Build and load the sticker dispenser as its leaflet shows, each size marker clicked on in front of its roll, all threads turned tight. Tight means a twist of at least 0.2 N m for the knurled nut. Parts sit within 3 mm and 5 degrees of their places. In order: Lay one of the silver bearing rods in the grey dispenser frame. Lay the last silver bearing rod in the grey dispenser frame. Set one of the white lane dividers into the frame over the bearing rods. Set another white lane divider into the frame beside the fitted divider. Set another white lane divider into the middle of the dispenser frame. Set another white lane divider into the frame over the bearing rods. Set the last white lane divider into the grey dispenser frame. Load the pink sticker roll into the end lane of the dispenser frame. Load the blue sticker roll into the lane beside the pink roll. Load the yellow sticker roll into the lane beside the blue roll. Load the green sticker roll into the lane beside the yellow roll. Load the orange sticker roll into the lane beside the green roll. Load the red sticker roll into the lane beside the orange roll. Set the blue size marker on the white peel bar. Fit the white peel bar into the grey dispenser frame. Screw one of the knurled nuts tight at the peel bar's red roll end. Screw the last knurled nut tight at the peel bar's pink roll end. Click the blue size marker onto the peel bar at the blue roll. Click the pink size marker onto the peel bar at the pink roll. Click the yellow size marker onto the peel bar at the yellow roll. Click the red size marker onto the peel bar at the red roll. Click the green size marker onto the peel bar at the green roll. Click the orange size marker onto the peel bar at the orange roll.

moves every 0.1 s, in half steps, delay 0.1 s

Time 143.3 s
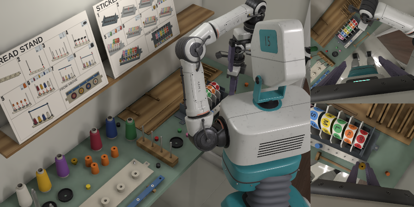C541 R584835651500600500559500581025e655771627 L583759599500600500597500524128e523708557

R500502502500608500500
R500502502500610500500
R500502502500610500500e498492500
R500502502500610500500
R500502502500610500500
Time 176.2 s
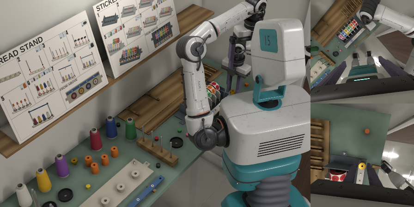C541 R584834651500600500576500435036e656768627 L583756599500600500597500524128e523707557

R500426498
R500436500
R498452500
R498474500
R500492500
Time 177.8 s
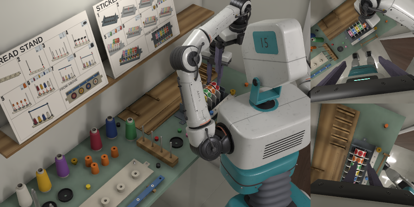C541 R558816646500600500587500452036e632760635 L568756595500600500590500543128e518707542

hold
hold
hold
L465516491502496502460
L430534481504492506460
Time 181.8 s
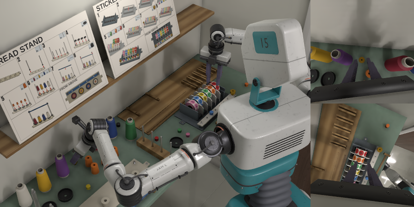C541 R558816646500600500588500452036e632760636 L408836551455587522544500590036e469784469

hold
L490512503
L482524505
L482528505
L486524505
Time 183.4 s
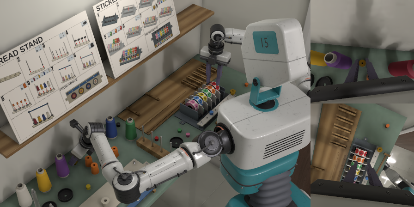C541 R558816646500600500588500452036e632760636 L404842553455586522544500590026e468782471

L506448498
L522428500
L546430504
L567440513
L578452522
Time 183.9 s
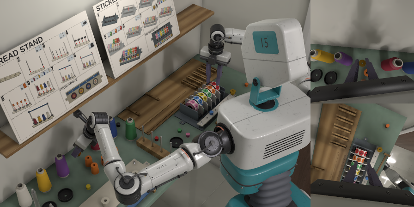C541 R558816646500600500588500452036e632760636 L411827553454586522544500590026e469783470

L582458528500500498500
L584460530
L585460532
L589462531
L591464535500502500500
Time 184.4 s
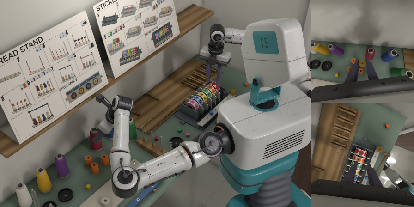C541 R558816646500600500588500452036e632760636 L434816561455586522543500590026e466779473

L595468537500506498500
L597472539500506498500
L599472541500506498500
L599476541500508498500e489438565
L599480541500508498500
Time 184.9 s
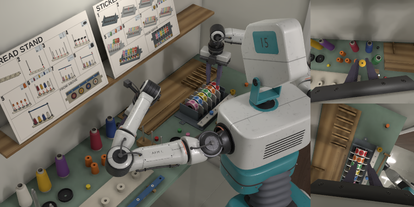C541 R558816646500600500588500452036e632760636 L460807571456587524548500588026e461768486

L599484541500508498500
L601492540500508498500
L601496540500508498500e515434589
L603498540500508498500e525434594
L604502542502508500500e534440600
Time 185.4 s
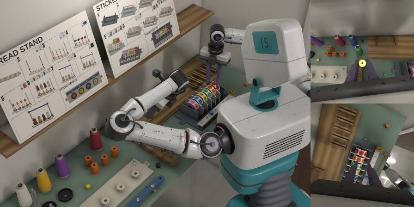C541 R558816646500600500588500452036e632760636 L490804583458587526554501584026e464746514

L602506542502508498500e542450601
L599514541500508498500e548458601
L599524541500508498500e556468602
L595534539500508498500e562482600
L591544537502508498500e563494593
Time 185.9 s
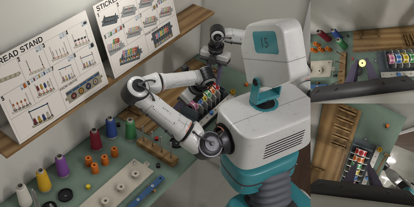C541 R558816646500600500588500452036e632760636 L515808593459587529559501581026e475736537

L589550537502508498500
L589552537502508500500
L579556532500508500500
L560562524
L537558515502504498500
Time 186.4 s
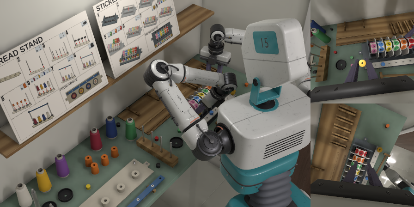C541 R559816646500600500588500452036e632760636 L538823602461586532564501577026e494738562

L517544507
L504526502
hold
hold
hold
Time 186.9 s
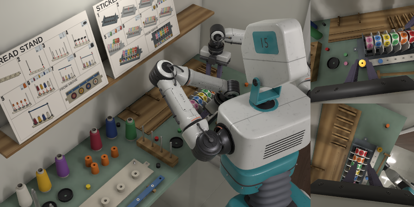C541 R558816646500600500588500452036e632760636 L542831603462586533565500576026e499743569

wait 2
L498506498498500500500
L496514496
L498516496
L500514498
hold
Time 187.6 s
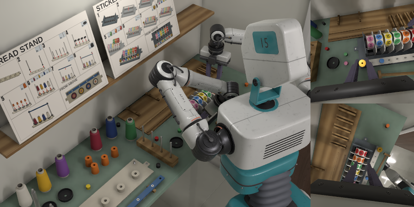C541 R558816646500600500588500452036e632760636 L541833603462586533565500576026e499744569

L500512500
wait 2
L502508498
L502504498
L504504498498500498500
L504504496
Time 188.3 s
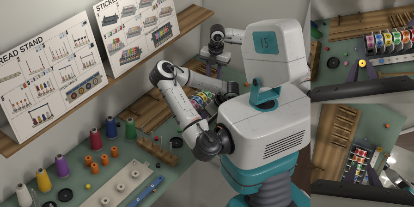C541 R558816646500600500588500452036e632760636 L541833603461586533565500576026e499744570

hold
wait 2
L500504500
L498504502
L496504502
hold
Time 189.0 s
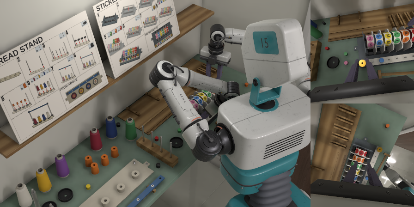C541 R558816646500600500588500452036e632760636 L541833603462587532565500576026e499744570

L496504502
L496504502
L496504502
hold
hold
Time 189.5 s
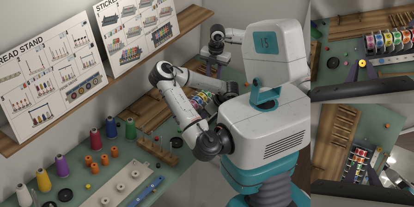C541 R558816646500600500588500452036e632760636 L541833603462587532565500576026e499745569

hold
L500504500
L500506500
hold
L498502500
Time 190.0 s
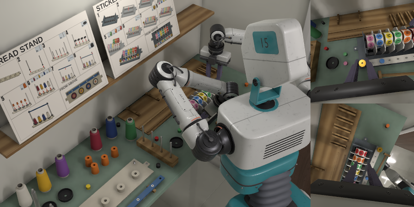C541 R558816646500600500588500452036e632760636 L541834603462587532565500576026e499745570

hold
hold
L498502500500500500510
hold
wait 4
L508484493
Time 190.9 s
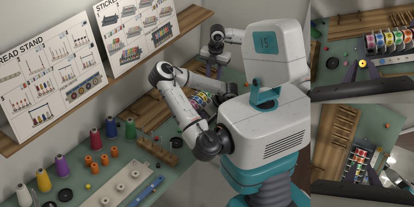C541 R558816646500600500588500452036e632760636 L540834603462587532565500576036e499745570

L521456482e513468491
L525444480500492496500
L519452485501480490500
L507470491503472486500
L502488498503468484500
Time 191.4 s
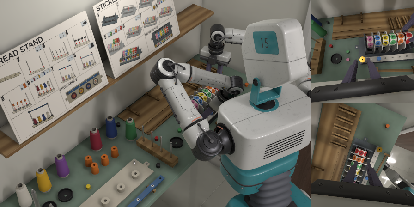C541 R558816646500600500588500452036e632760636 L545824600464588529557496582036e499739567

L498498500503468484500
L496500502503468484500
L498500502503468484500
L498500502503466482500
L498498502503466482500
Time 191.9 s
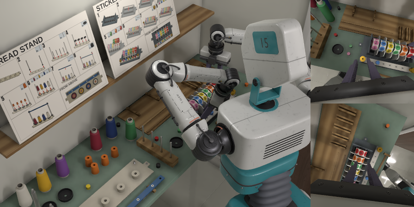C541 R558816646500600500588500452036e632760636 L545823600469593522532488594036e496740565

L498498502503468484500
L498498502503468484500
L498500502503468484500
L496500504501466486500
L496498502499466488500e489500491
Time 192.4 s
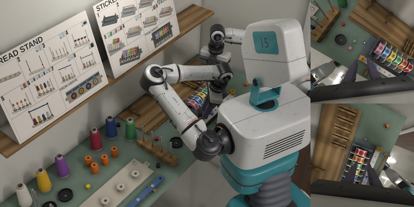C541 R558816646500600500588500452036e632760636 L544822600479596516498483599036e490743562

L498498502499466488500
L498498502497466488500
L498498502497464488500
L496498500497464488500
L498498502497466488500
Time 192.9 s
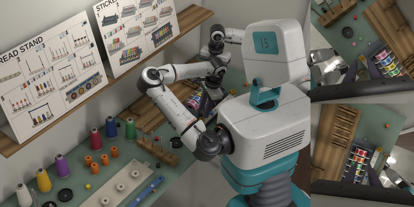C541 R558816646500600500588500452036e632760636 L543822601486599509464487592036e487744560

L498498502495466488500
L498498502495466488500
L498498502497466488500
L498506502497468490500
L498522502497472492500
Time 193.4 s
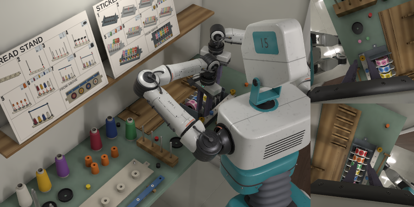C541 R558816646500600500588500452036e632760636 L543821601496600502435496576036e484746558

L498532502498480494500e494510500
L500532502
L500524500
L500512498500500500500
hold
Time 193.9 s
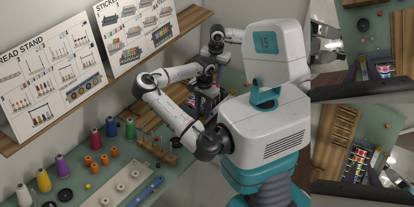C541 R558816646500600500588500452036e632760636 L542828602500600500424500565036e482749559

hold
hold
hold
L500528502
L498550502
L498538500
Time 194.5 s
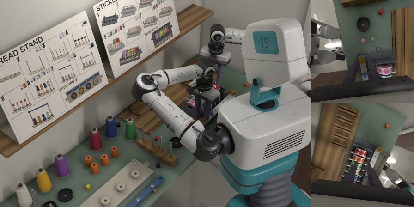C541 R558816646500600500588500452036e632760636 L542832602500600500424500565036e482750559

L500512500
hold
hold
L500500500500500500464
hold
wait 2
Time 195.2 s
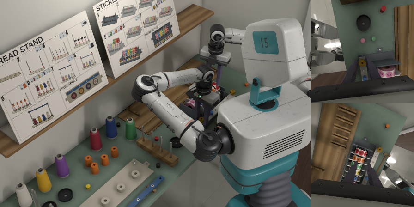C541 R558816646500600500588500452036e632760636 L542836602500600500424500565036e482753560

hold
hold
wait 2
L500500500500546500500
L500500500500590500500
L500500500500606500500
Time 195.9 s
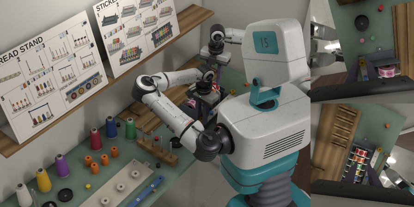C541 R558816646500600500588500452036e632760636 L542836602500600500434500575026e482753560

L500500500500608500500e496512500
L500500500500608500500
L500500500500608500500
L502500500500608500500e498512502
L502500498500608500500
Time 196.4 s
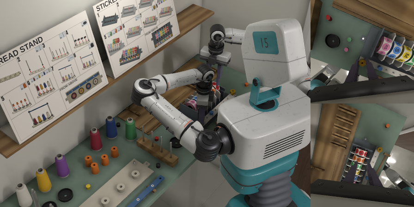C541 R558816646500600500588500452036e632760636 L542836602500600500528500596026e481758560

L500500498500608500500
L500500498500608500500
L500500498500608500500e498508500
L500500498498606500500
L500500498498606500500
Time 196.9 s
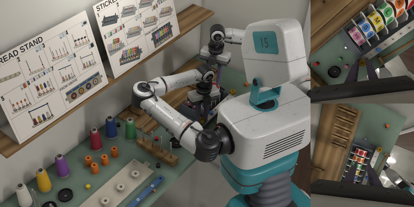C541 R558816646500600500588500452036e632760636 L542836602500600500596500527026e480761561

L500500498500608500500
L500500498500608500500e500504500
L498500498498600500500
L498500498500564500500
hold
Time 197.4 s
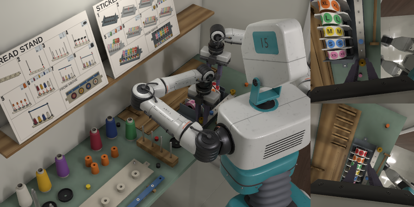C541 R558816646500600500588500452036e632760636 L542836602500600500575500434026e480763561

hold
hold
L498500498498500500510
L498500498498500500509
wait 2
L500500498500498500500
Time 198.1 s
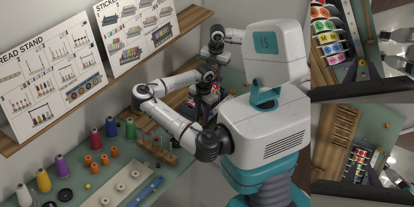C541 R558816646500600500588500452036e632760636 L542836602500600500568500426035e479764561

L500500500
L500500502500476500500
L500500500500436500500
L500500500500406500500
L500500500500398500500
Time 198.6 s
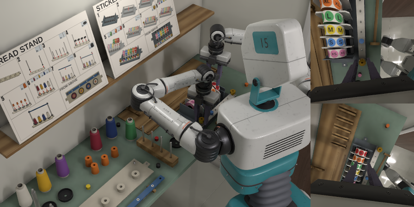C541 R558816646500600500588500452036e632760636 L542836602500600500588500452035e479764561

L500500500500398500500e504484500
L500500500500396500500
L500498500500396500500
L500500500500398500500
L500500502500398500500e504484500
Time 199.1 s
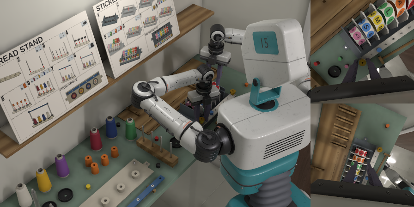C541 R558816646500600500588500452036e632760636 L542836602500600500584500554035e480760560

L502500500500396500500
L500500500500396500500
L500500500500398498500
L500500500500398500500
L500500500500396500500e504482498
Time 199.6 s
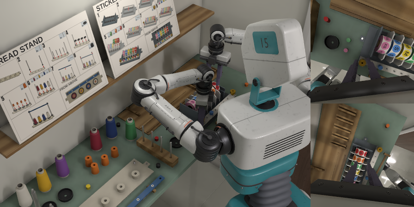C541 R558816646500600500588500452036e632760636 L542836602500600500513500599035e481758560

L500500500500396500500
L500498500500398500500
L500500500500398500500
L500500500502398500500
L500500500500398500500e506480498
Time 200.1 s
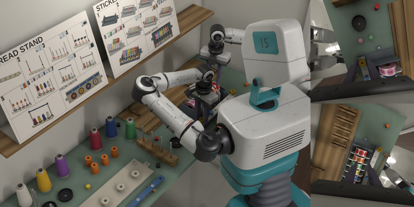C541 R558816646500600500588500452036e632760636 L542836602500600500419500559035e482753560

L500500500500396500500
L500500500500396500500
L500500500500398500500
L500498500500398500500
L500500500500396500500e512474497
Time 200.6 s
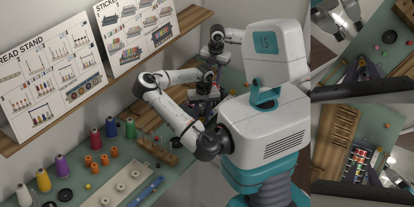C541 R558816646500600500588500452036e632760636 L542836602500600500403500476035e483749559

L500500500500396500500
L500500500500398500500
L500500500500398500500
L500500500500398500500
L500500500500396500500
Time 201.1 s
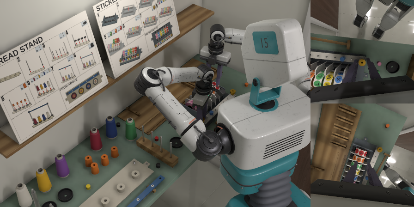C541 R558816646500600500588500452036e632760636 L542836602500600500465500406035e486743559

L500500500498396500500
L500500500498420500500
L500500500500462500500
hold
hold
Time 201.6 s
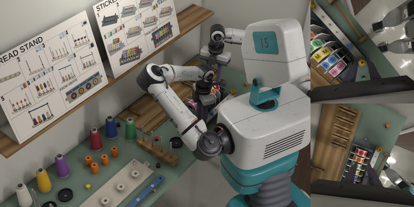C541 R558816646500600500588500452036e632760636 L542836602500600500530500405035e488739558

hold
L500500500500500500465
hold
hold
hold
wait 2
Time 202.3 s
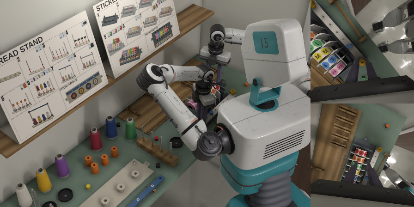C541 R558816646500600500588500452036e632760636 L542836602500600500530500405024e488739558

L500500500500526500500
L500500500500570500500e494510502
L500500500500598500500
L500500500500606500500
L500500500500608500500
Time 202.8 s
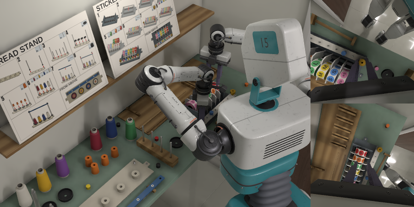C541 R558816646500600500588500452036e632760636 L542836602500600500467500406024e486743559

L500500498500610500500
L500500498500610500500
L500500498500610500500
L500500498500608500500e492516501
L500500498500608500500
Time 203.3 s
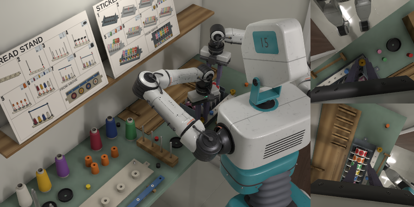C541 R558816646500600500588500452036e632760636 L542836602500600500405500470024e484748560

L500500498500610500500
L500500498500610500500
L500500498500608500500e494514500
L498500498500608500500
L498500498500610500500
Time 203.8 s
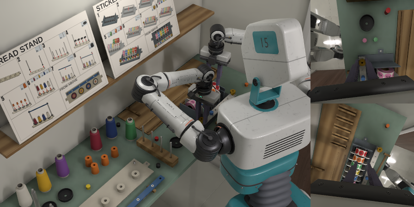C541 R558816646500600500588500452036e632760636 L542836602500600500432500573024e482754560

L498500498500610500500
L498500498500610500500e496508498
L498500498500610500500
L498500498500608500500
L498500500500608500500
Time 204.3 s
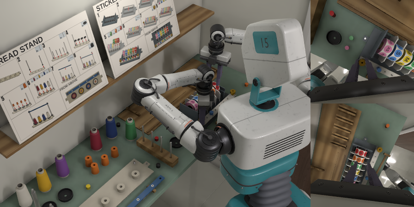C541 R558816646500600500588500452036e632760636 L542836602500600500518500598024e481757560

L498500500500610500500
L498500500500610500500
L498500500500608500500e498506500
L498500500500608500500
L498500500500610500500
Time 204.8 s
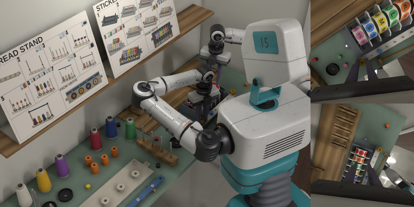C541 R558816646500600500588500452036e632760636 L542836602500600500597500526024e480761561

L498500500500610500500
L500500500500608500500
L500500500500608500500e500502500
L500500500500584500500
L500500500500542500500
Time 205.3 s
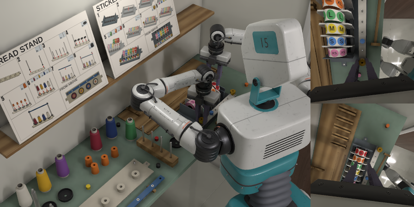C541 R558816646500600500588500452036e632760636 L542836602500600500580500440024e479763561

hold
hold
L500500500500500500511
hold
hold
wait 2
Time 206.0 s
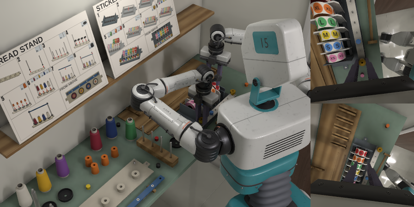C541 R558816646500600500588500452036e632760636 L542836602500600500573500432035e479764561

hold
L500500500500492500500
L500500500500454500500
L500500500500414500500
L500500500500394500500
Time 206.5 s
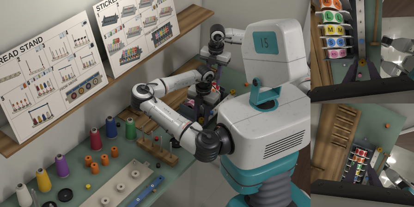C541 R558816646500600500588500452036e632760636 L542836602500600500587500451035e479763561

L500500500500392500500
L500500500500392500500e504484500
L500500500500390500500
L500498500500390500500
L500498500500392500500
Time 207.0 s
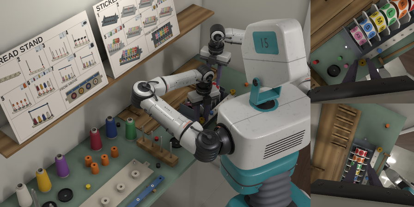C541 R558816646500600500588500452036e632760636 L542836602500600500587500549035e480760560

L500500500500392500500e504486500
L500502500500390500500
L500500500500390500500
L502500500500392498500
L500500500500392500500e504482498
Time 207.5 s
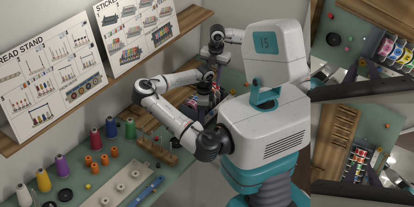C541 R558816646500600500588500452036e632760636 L542836602500600500503500600035e481757560

L498500500500390500500
L500498500502390500500
L500500500500392500500
L502500500500392500500e508480499
L502500500500390500500
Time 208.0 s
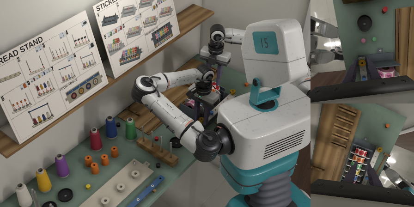C541 R558816646500600500588500452036e632760636 L542836602500600500416500554035e482754560

L500500500500390500500
L498500500500392500500
L498500500500392500500
L500500500500390500500e510476497
L500500500500390500500
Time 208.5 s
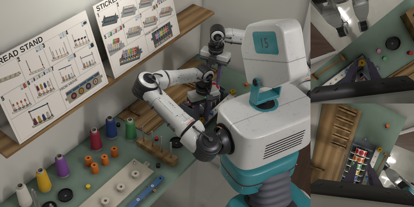C541 R558816646500600500588500452036e632760636 L542836602500600500416500446035e484747559

L500498500500392502500
L502500500500392500500
L500500500500390500500
L500500500500390500500e516472497
L500500500500400500500
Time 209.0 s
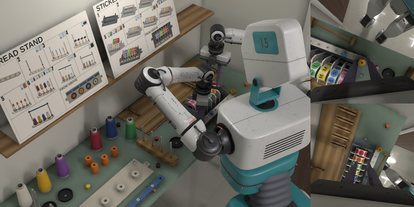C541 R558816646500600500588500452036e632760636 L542836602500600500503500400035e487741559

L500500500500438500500
L500500500500478500500
hold
L500500500500500500500
hold
L500500500500500500465
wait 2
